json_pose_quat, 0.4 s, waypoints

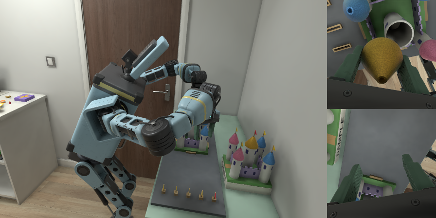R 474 -286 1110, 0 1 -100, -93 -37 0, 64. L 488 44 1089, 0 1 -100, -64 -77 0, 57. Base. Camera 258 -1063 1570, 4 92 -40, 100 -2 5
{"right": {"position": [0.474, -0.286, 1.110], "rotation": [0.004, -0.828, 0.560, 0.002], "gripper": 0.064}, "left": {"position": [0.488, 0.044, 1.089], "rotation": [0.003, -0.940, 0.342, 0.004], "gripper": 0.057}, "base": [0.000, 0.000, 0.000]}

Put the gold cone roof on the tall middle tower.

{"right": {"position": [0.474, -0.286, 1.111], "rotation": [0.004, -0.828, 0.560, 0.001]}, "left": {"position": [0.488, 0.008, 1.062], "rotation": [0.001, -0.940, 0.342, 0.001], "gripper": 0.053}}
